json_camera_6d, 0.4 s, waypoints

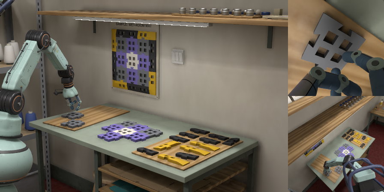R -441 79 2658, 12 91 40, 56 -39 73, 31, tips 0 28 103, 19 10 147, -18 10 147. Base. Camera 749, 0 -97 -23
{"arm": {"position": [-0.441, 0.079, 2.658], "rotation": [-0.820, -0.133, 0.556, 0.559, -0.393, 0.730], "gripper": 0.031, "thumb": [0.000, 0.028, 0.103], "index": [0.019, 0.010, 0.147], "middle": [-0.018, 0.010, 0.147]}, "base": [0.000, 0.000, 0.000]}

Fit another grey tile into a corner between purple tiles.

{"arm": {"position": [-0.443, 0.114, 2.673], "rotation": [-0.798, -0.140, 0.586, 0.589, -0.387, 0.710], "gripper": 0.031, "thumb": [0.000, 0.028, 0.102], "index": [0.019, 0.010, 0.147], "middle": [-0.018, 0.010, 0.147]}, "base": [0.000, 0.000, 0.000]}
